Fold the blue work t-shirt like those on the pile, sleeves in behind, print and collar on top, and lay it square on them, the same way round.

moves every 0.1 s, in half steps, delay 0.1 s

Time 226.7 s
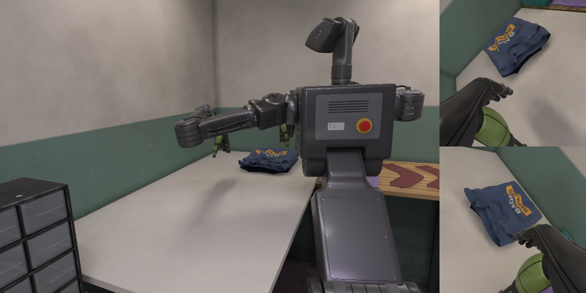C511 R572561578499600499502501600096t515488623i521606624m504606626r487607621l472604602e647508575 L497573581499600500443500418096t515512623i521397625m504393625r487393622l472399604e474535489

R510486485500498500500e503474497 L484496472
R510486488501498498500e497474495 L486498476500498500500
R509488489e497476495 L488496480500498500500
R506490492e497478495 L490496481
R505494497e500486497 L494498488
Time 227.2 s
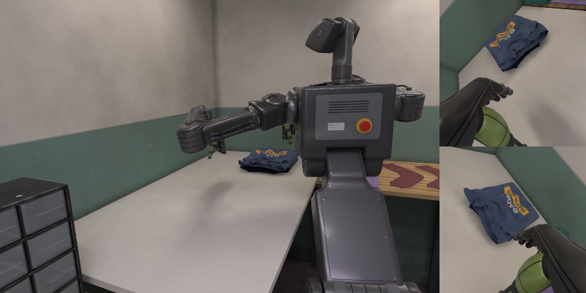C511 R574558575500600500501500600096t515488623i521606624m504606626r487607621l472604602e647503574 L493573575500600500445500417096t515512623i521397625m504393625r487393622l472399604e476537484

R504498498
L502498501
hold
hold
hold
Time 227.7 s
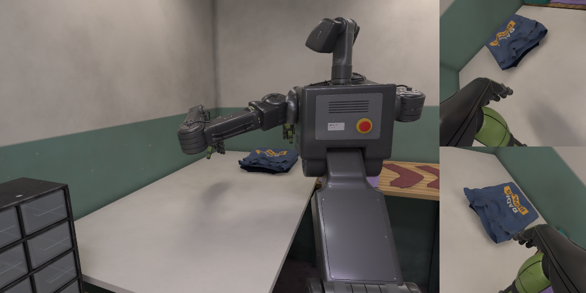C511 R575558575500600500501500600096t515488623i521606624m504606626r487607621l472604602e648501574 L492573574500600500445500417096t515512623i521397625m504393625r487393622l472399604e476537482

L503498500
R502498501 L502498501
hold
hold
hold
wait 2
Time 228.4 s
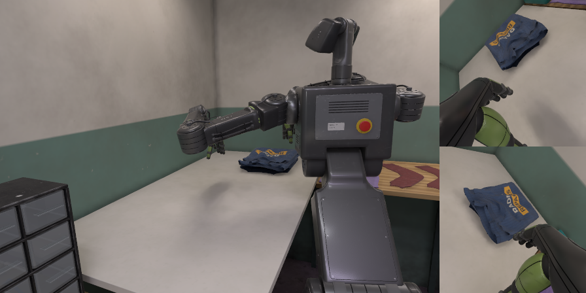C511 R575558575500600500501500600096t515488623i521606624m504606626r487607621l472604602e648501574 L492573574500600500445500417096t515512623i521397625m504393625r487393622l472399604e476537483

hold
hold
hold
hold
hold
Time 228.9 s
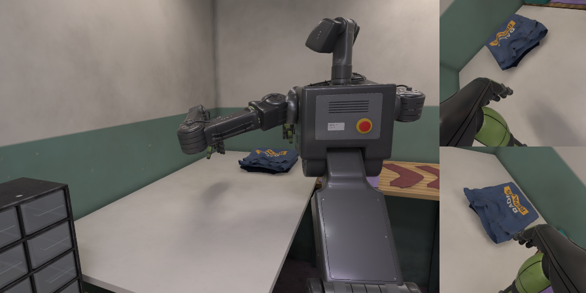C511 R575558575500600500501500600096t515488623i521606624m504606626r487607621l472604602e648501574 L492573574500600500445500417096t515512623i521397625m504393625r487393622l472399604e476537483

done
